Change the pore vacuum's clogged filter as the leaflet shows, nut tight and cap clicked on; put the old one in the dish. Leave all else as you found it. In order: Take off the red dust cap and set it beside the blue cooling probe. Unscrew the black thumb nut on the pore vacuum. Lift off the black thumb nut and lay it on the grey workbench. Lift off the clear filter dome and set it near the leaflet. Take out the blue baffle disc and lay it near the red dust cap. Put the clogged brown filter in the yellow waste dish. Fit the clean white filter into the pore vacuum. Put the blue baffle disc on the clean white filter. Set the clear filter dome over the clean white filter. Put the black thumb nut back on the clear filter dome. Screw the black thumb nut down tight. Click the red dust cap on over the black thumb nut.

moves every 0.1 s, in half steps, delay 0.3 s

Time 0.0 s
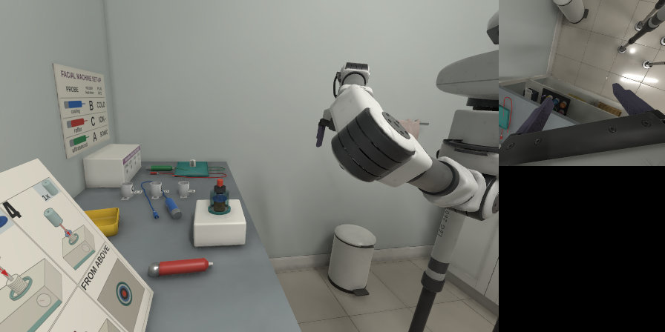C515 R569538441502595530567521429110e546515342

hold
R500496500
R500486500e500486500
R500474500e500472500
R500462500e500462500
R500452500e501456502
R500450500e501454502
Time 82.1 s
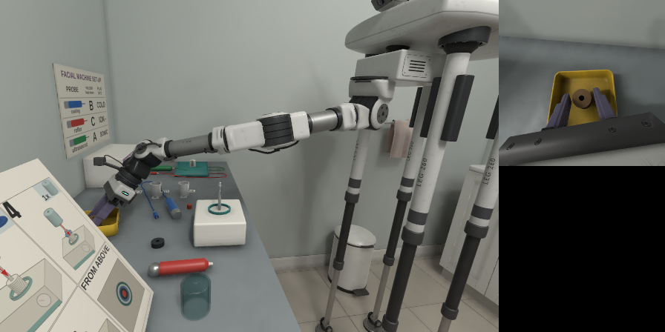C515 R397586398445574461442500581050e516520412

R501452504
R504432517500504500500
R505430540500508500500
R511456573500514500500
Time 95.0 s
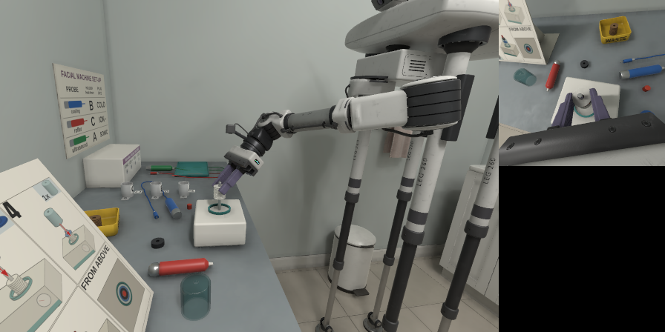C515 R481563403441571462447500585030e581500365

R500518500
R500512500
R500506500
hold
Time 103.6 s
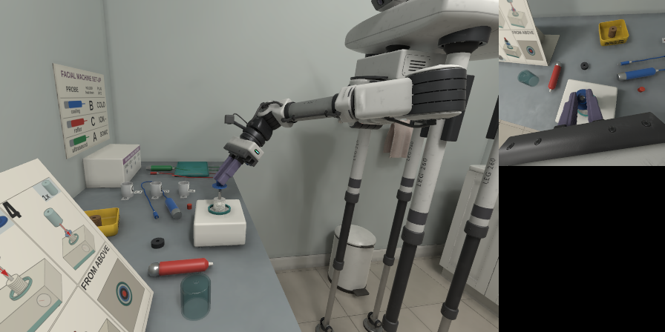C515 R481555403443574464447500585017e582495365

R500510500
R500508500e498496501
R500506500e498492501
R500506500e498498501
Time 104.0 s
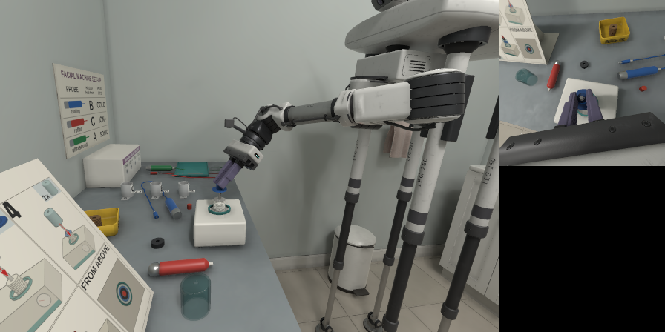C515 R481558403443574464447500585017e582496365

R500510500e499506498
R500500500
hold
hold
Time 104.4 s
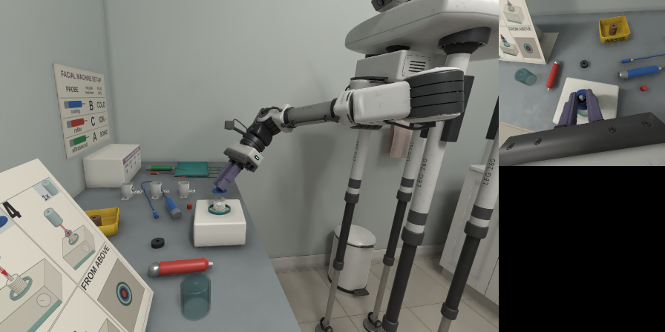C515 R481558403442573464447500585017e581495365

hold
hold
hold
hold
hold
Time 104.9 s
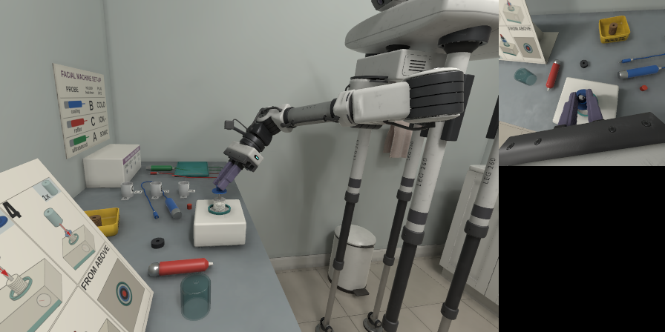C515 R481558403443574464447500585017e581495365

R502500499
R502502499
R500504500
R500506500
R500500500
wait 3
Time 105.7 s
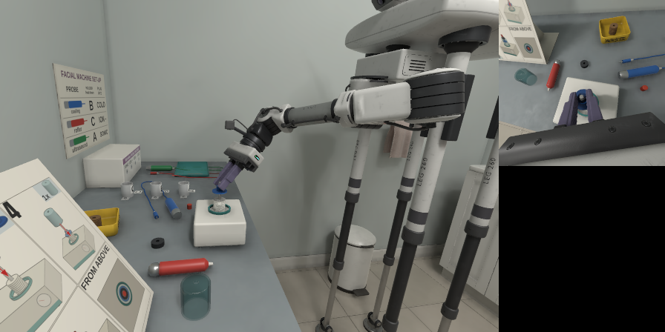C515 R481558402442573464447500585017e582495365

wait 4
R501498502
R501500502
R500502500
R500506500
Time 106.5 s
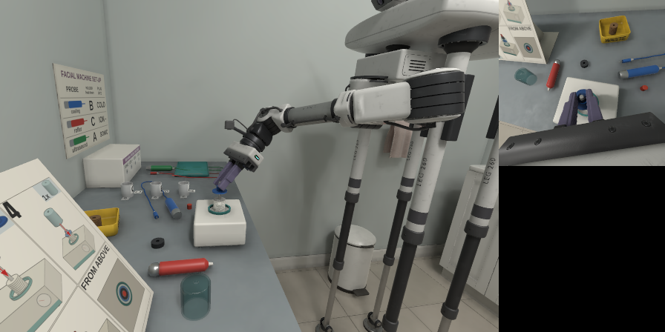C515 R481558403443574464447500585017e582495365

R500506500
R498508501
R498510501
R500510500
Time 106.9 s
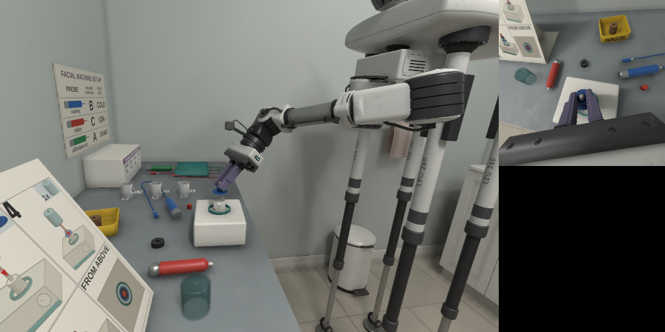C515 R481559403443574464447500585017e581496365

R502510499
R502512499
R500512500
R500510500
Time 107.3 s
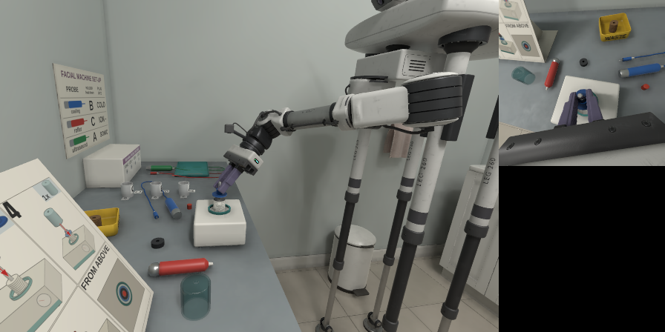C515 R481561403443574464447500585017e581497365

R500508500
R500506500
R500506500
R500506500
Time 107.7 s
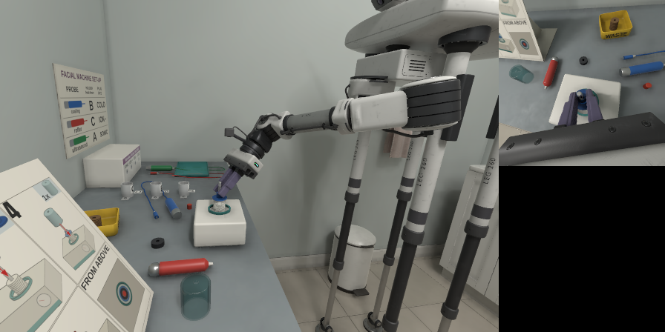C515 R481564403443574464447500585017e581499365

R500508500
R500500500
hold
hold
hold
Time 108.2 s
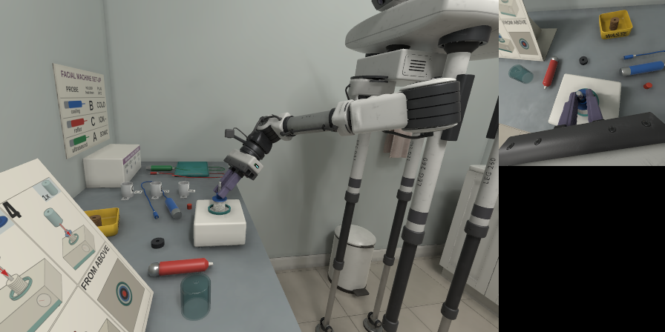C515 R481564403442573464447500585017e581499365

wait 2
R500500500500500500540
R500500500500500500540
R500500500500500500540
R500500500500500500540
R500500500500500500529
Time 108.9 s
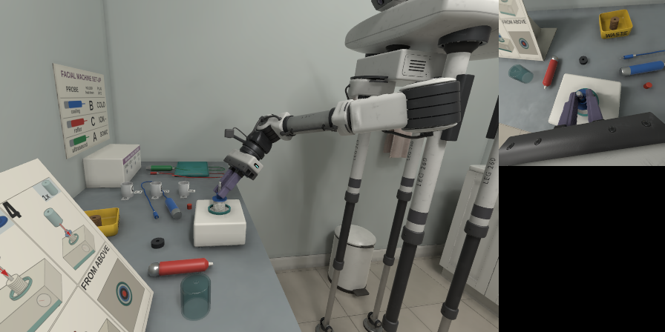C515 R481564403443574464447500585019e581499365

hold
hold
hold
R501492502
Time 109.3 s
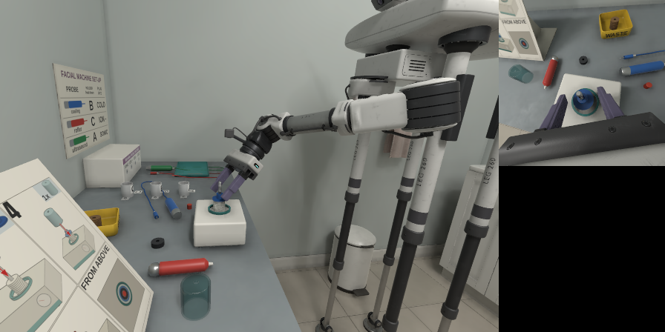C515 R481564403443574464447500585064e581499365

R505474504
R509450506
R513426505
R511428488
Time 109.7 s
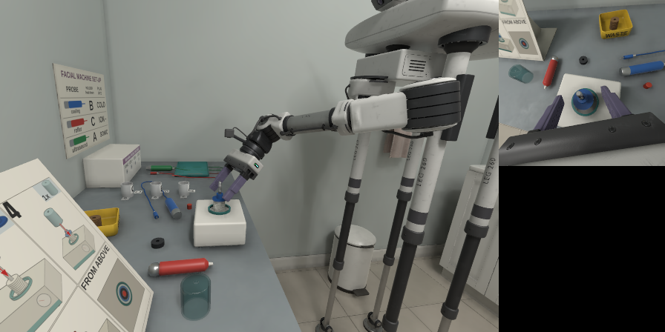C515 R481562403443574464447500585070e581498365

R504456449500496500500e540468502
R497490417500490500500
R496514401498490501500
R496528399498490501500
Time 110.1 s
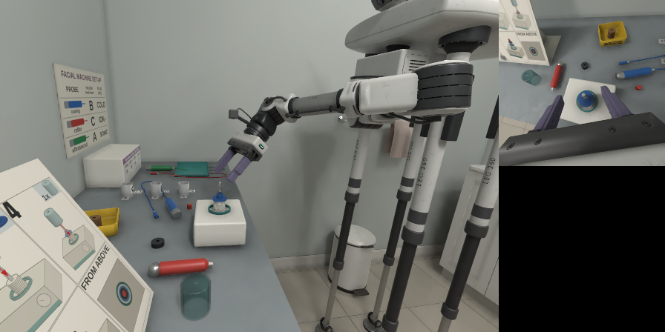C515 R483548401443573464446500584070e588490365

R496532399498488501500e531518496
R496532399498488501500e522520497
R496532399498490501500e522518497
R496532399498490501500
